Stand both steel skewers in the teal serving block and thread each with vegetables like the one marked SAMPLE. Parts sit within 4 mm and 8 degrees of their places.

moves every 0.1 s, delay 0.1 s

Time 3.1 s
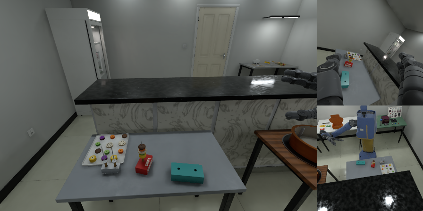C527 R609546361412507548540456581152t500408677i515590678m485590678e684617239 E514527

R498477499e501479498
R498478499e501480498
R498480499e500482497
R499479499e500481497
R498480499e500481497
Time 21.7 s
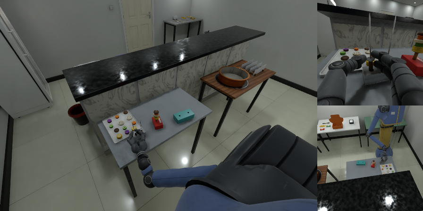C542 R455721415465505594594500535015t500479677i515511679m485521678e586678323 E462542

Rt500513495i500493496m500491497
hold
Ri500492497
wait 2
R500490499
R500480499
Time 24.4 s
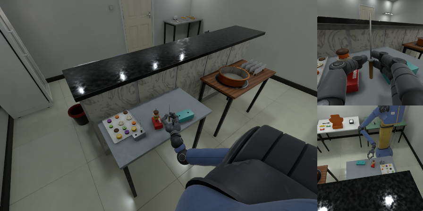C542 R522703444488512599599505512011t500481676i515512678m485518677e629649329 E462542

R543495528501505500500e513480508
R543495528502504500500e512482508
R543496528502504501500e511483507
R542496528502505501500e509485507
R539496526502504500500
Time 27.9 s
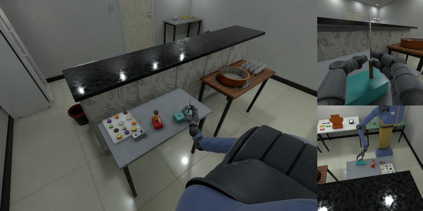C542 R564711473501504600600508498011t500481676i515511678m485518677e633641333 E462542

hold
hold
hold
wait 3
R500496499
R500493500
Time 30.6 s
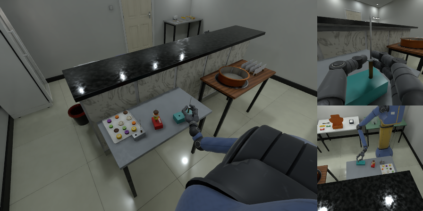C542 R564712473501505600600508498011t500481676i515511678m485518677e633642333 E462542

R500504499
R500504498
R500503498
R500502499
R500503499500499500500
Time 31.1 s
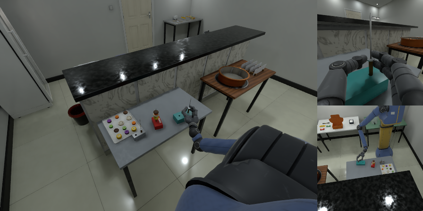C542 R564715474501505600600508498011t500481676i515511678m485518677e631644332 E462542

R500503498
R500503498
R500503499
R500503499
R500503498
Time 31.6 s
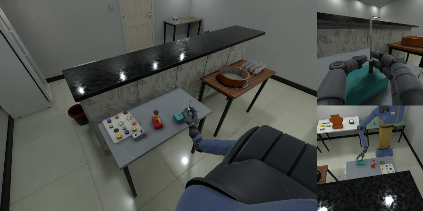C542 R564718474500505600600508499011t500481676i515511678m485518677e630646332 E462542

R500503498
R500502499
hold
hold
hold
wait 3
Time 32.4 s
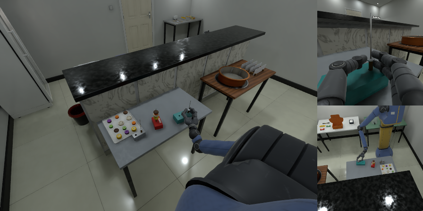C542 R564719474500505600600508499011t500481676i515511678m485518677e629647331 E462542

hold
Rt500505499i500496499m500496499
R501498499t500499500i500499500m500499500
Rt500499500i500501500m500502500
Rt500498500i500503500m500503500
R499497498t500497500i500504500m500505500
R499496497t500492500i500512500m500509501
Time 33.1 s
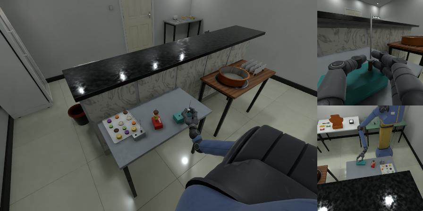C542 R565719474500505600600508499015t500478677i515513678m485519677e629647331 E462542

R499497491t500492500i500514500e502498500
R498497483t500495500e504498497
R492497473e505500493
R485497467501498500500e505501491
R473497469501495500500i500501500e501504493
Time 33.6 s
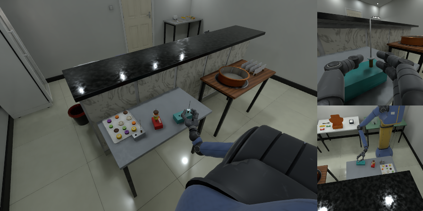C542 R563719466500505600600508499035t500470677i515527678m485528678e632645330 E462542

R463498473501493499500e497506495
R457499475501493499500e494508497
R456499475500492499500e493508498
R456499475500492499500e494507498
R457499475501492498500e493507498
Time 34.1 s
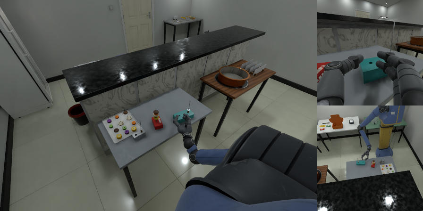C542 R543718452489505599599507511035t500470677i515528678m485528678e630648327 E462542

R457499475501492498500e492508499
R456499474501491499500e493507499
R456499475500491499500e493507500
R457499475500491499500e492507500
R457499475501492499500e491507500
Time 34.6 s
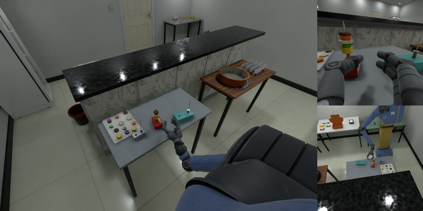C542 R518719438474505596596504526035t500470677i515528678m485528678e626653326 E462542

R456499474501492499500e490508501
R456498475500491499500e490507501
R457499475500491499500e490507501
R457499475500492499500e488508502
R457499475500492499500e488508502
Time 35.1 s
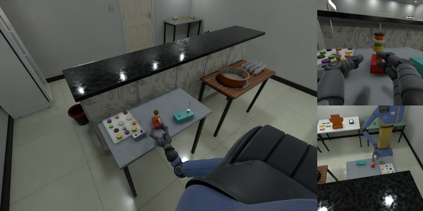C542 R493719424459505591591502541035t500470677i515528678m485528678e620659325 E462542

R462499478500492499500e489506502
R468499481500493499500e491505502
R477498486500495499500e494503503
R485499490500497500500e496501502
R493499495500498500500e498500502
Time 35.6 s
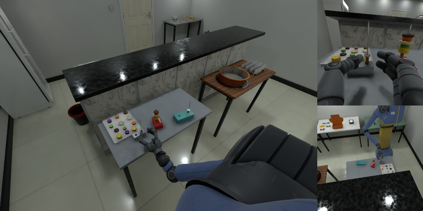C542 R473719413449506586586500552035t500470677i515528678m485528678e613664326 E462542

hold
hold
hold
hold
hold
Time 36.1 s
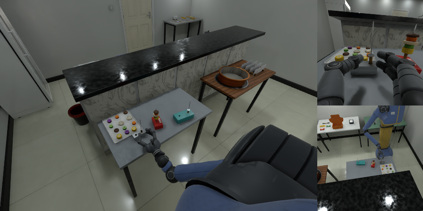C542 R472719412448506585585500553035t500470677i515528678m485528678e613663326 E462542

hold
R497500504
R493503509
R489504515501500500500
R488503518
R490501515
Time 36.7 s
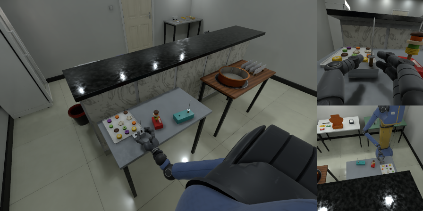C542 R468721419448505585585500553035t500470677i515528678m485528678e608666328 E462542

R493499509
R497499503
hold
hold
hold
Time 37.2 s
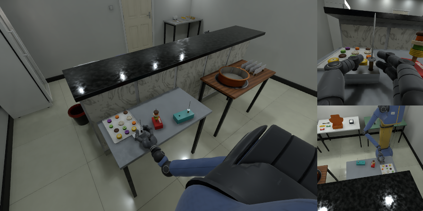C542 R466721422447505585585500553035t500470677i515528678m485528678e606666328 E462542

hold
hold
R500499499
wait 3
Rt500506500i500494500m500496500
hold
Rt500506500i500494500m500495500
Rt500506500i500494500m500495500
Rt500506500i500494500m500495500
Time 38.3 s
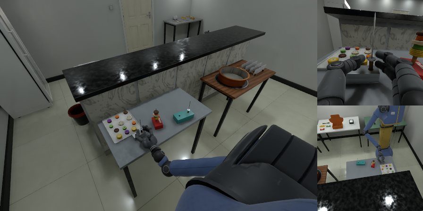C542 R466721422447505585585500553024t500477677i515522678m485523678e606666328 E462542

Rt500506500i500494500m500495500
Rt500506500i500494500m500495500
Rt500501500i500494500m500501500
Rt500502499i500498499m500499499
Rt500507497i500496498m500495498
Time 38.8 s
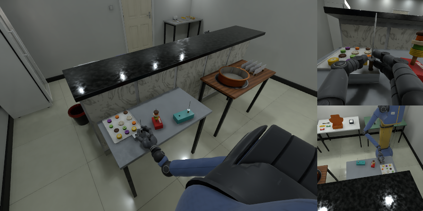C542 R466721422447505585585500553013t500482678i515516679m485520678e606666328 E462542

Rt500511495i500494497m500491497
Rt500513495i500492497m500490497
Ri500491496
hold
hold
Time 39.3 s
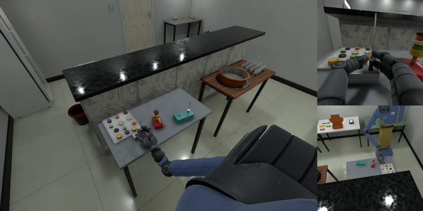C542 R466721422447505585585500553011t500484676i515515678m485519678e606666328 E462542

R499490499e503495506
R499480499e507491508
R500471499e511488508
R502467499e513487508
R511474502500502500500e514488506
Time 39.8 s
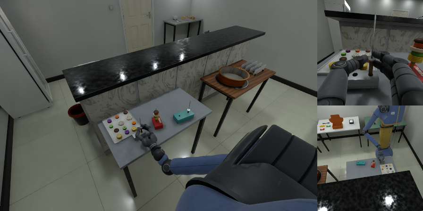C542 R466714422448506585585500553011t500484676i515515678m485519678e609663331 E462542

R522484505500503500500e516489502
R534490508501505500500e519487499
R544494511501507500500e520486498
R549495513500508500500e521485498
R549495514500509500500e521486497
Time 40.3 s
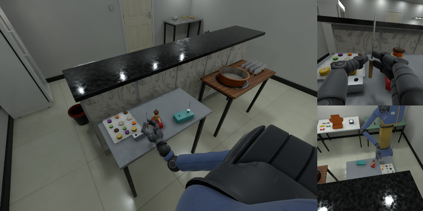C542 R481706426454506589589500546011t500484676i515515678m485519678e618656332 E462542

R548494515501509500500e518486498
R548495518501509500500e516486500
R546495521500509500500e515486501
R544495524500509500500e513487502
R543495527501509500500e510488503
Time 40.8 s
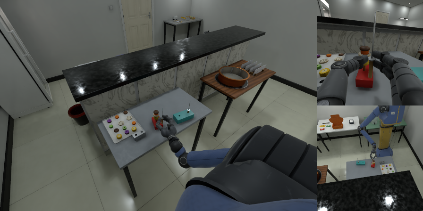C542 R508704437468506595595500532011t500484676i515515678m485519678e629647332 E462542

R542496529500509500500e508489505
R541495531500508500500e507489505
R540495530500508500500e506490505
R536494527500508500500e504491505
R531496523500507499500e503493505
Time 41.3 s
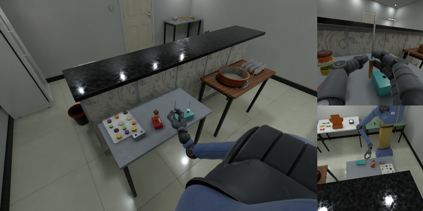C542 R532703454483506598599500517011t500484676i515515678m485519678e633640334 E462542

R523496516500505499500e501496504
R514497509500504500500e501498502
R506497504
hold
R500498498
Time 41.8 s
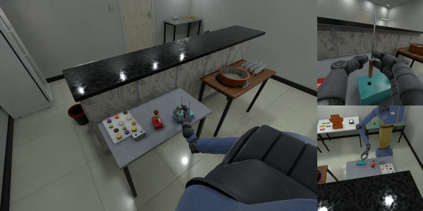C542 R544702462491506599600499509011t500484676i515515678m485519678e634638336 E462542

hold
hold
hold
hold
R499506499
R499514499
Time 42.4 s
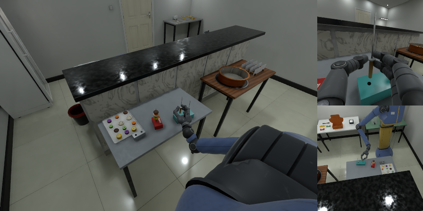C542 R544702462492506599600499508011t500484676i515515678m485519678e634638336 E462542

R499514499
R499510499
R500506499499500500500
R500503498
hold
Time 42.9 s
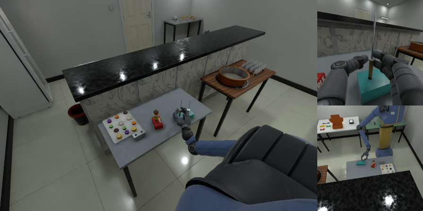C542 R544709463492507599600499508011t500484676i515515678m485519678e631643334 E462542

hold
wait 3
R499500500
R499501500
R500502499
R500502499
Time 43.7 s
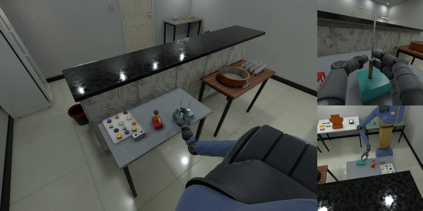C542 R543710463492507599600499508011t500484676i515515678m485519678e631643334 E462542

R500501499
R500501499
hold
hold
hold
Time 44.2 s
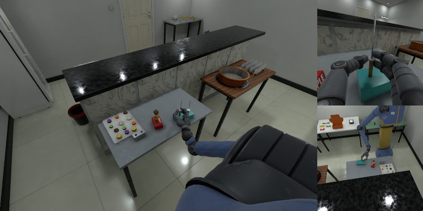C542 R544712463492507599600499508011t500484676i515515678m485519678e630644333 E462542

Ri500492497m500490496
hold
R500497498
hold
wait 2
R500506498
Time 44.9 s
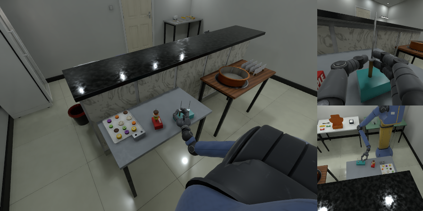C542 R544712463492507599600499508011t500484676i515515678m485519678e630644333 E462542

R500515498e491509499
R500517499e490510499
R499514499e491509498
R500508498e495506499
hold
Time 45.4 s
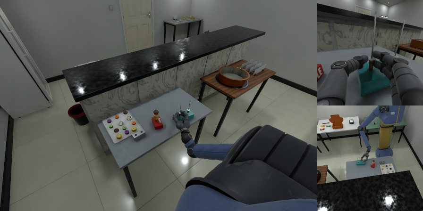C542 R543720463492507599600499509011t500484676i515515678m485519678e627648332 E462542

hold
hold
Rt500508497i500494498m500493498
R500499499t500503499i500498499m500497499
Rt500499500i500501500m500501500
R500497498t500498500i500502500m500502500
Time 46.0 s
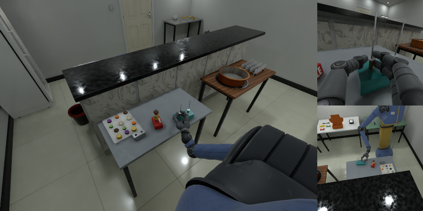C542 R544720463492507599600499508013t500483677i515516678m485520678e627649332 E462542

Rt500497500i500503500m500503500
R500497497t500496500i500504500m500504500
R500497491t500488500i500512500m500512500
R500497483t500485500i500515500m500513500
R496496474m500508500
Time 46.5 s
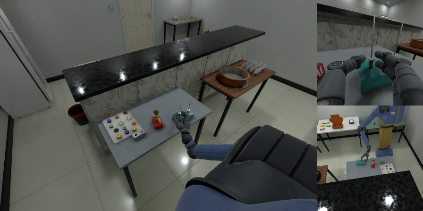C542 R544719460492507599600499508030t500474677i515524678m485528678e627648332 E462542

R490494469499499499500e507498493
R476494472496498498500e503497499
R463494478495497497500e497501502
R455494479494497496500e493505503
R453493479493496496500e492506503
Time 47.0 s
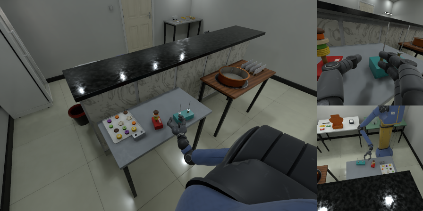C542 R529717445488516598599496513046t500465677i515533678m485533678e628649330 E462542

R453492478493496496500e491506503
R453493477492496496500e489507504
R453494478492496496500e487509504
R453493479493496496500e484511504
R453494480493496496500e481512503
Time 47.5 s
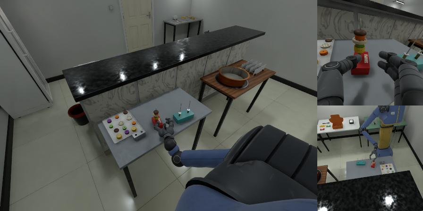C542 R505714435484529594598490520046t500465677i515533678m485533678e622654331 E462542

R452495481492496496500e478514504
R451498482492496496500e475515504
R450500485493496496500e472516505
R450502488493496496500e469515506
R449505489492496496500e467515506
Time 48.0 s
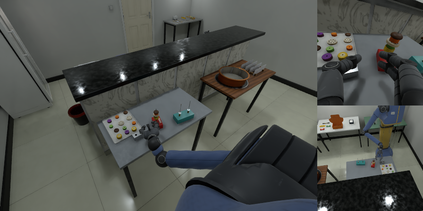C542 R478714426480544588595486528046t500465677i515533678m485533678e607663332 E462542

R450506490492496496500e466514506
R450507491492496496500e465513505
R450506492492496497500e463512505
R450506492492496496500e462512503
R449506491492496496500e460513501
